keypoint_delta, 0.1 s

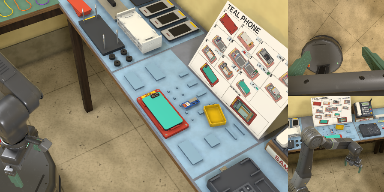R -324 930 542, 0 100 0, -24 0 -97, 110. Base. Camera 1087, 0 76 65, 100 0 0

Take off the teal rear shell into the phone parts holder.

R503500505500499500498499500
